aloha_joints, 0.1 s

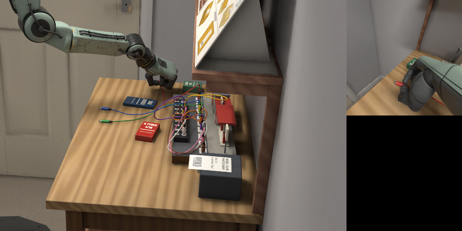R joints -19 13 66 19 -37 11, 619 274 16, -4 44 -90, 100 9 0, 0, tips 22 41 128, 25 65 131, 8 53 80, -13 50 71. Torso joints 794. Camera 402 -1720 866, 12 89 -44, 99 -11 5
[-0.326, 0.220, 1.147, 0.340, -0.649, 0.194, 0.00, 0.022, 0.041, 0.128, 0.025, 0.065, 0.131, 0.008, 0.053, 0.080, -0.013, 0.050, 0.071, 0.794]

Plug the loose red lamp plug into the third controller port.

[-0.350, 0.163, 1.337, 0.184, -0.791, 0.293, 0.00, 0.023, 0.046, 0.127, 0.025, 0.061, 0.129, 0.008, 0.053, 0.079, -0.013, 0.051, 0.070, 0.794]
